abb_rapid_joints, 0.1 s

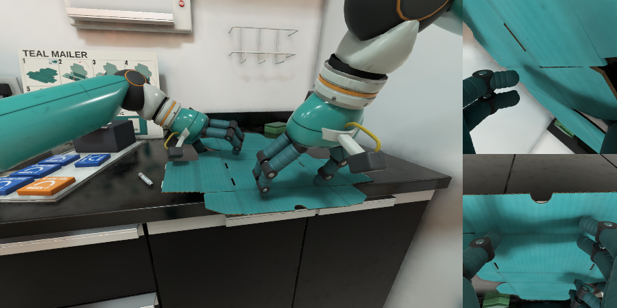R joints 77 58 -66 123 60 -80 -17, 460 -120 36, 38 10 -92, -18 98 3, 84, tips 0 -51 145, 12 50 146, -12 50 147. L joints 63 22 -25 67 81 -69 -96, 598 -31 35, 13 -80 -59, 61 53 -59, 40, tips 0 29 130, 12 -28 130, -12 -28 130. Torso joints 470. Base. Head -3 20. Camera 200 -5 181, 94 -5 -34, -6 -100 0
T_ROB_R: MoveAbsJ [77.3,58.0,-65.7,123.3,60.2,-80.5,-17.1], vmax, fine, tool0;
T_ROB_R: g_MoveTo 83.6;
T_ROB_R: Set_thumb [0.0,-50.9,145.4];
T_ROB_R: Set_index [11.5,50.1,146.3];
T_ROB_R: Set_middle [-11.5,49.5,146.9];
T_ROB_L: MoveAbsJ [62.7,22.1,-25.2,66.7,81.3,-68.9,-95.7], vmax, fine, tool0;
T_ROB_L: g_MoveTo 40.0;
T_ROB_L: Set_thumb [0.0,29.5,129.7];
T_ROB_L: Set_index [11.5,-27.6,130.3];
T_ROB_L: Set_middle [-11.5,-27.8,130.5];
Set_torso [469.6];
Set_base [0.0,0.0,0.0];
Set_head [-3.3,20.1];

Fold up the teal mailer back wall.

T_ROB_R: MoveAbsJ [76.3,58.3,-65.3,122.1,53.1,-76.5,-17.7], vmax, fine, tool0;
T_ROB_R: Set_thumb [0.0,-51.3,145.7];
T_ROB_R: Set_index [11.5,50.3,146.2];
T_ROB_R: Set_middle [-11.5,49.8,146.9];
T_ROB_L: MoveAbsJ [62.6,22.2,-25.2,66.8,81.3,-68.9,-95.7], vmax, fine, tool0;
T_ROB_L: g_MoveTo 39.9;
T_ROB_L: Set_index [11.5,-27.7,130.3];
T_ROB_L: Set_middle [-11.5,-27.4,130.5];
Set_base [0.0,0.1,0.0];
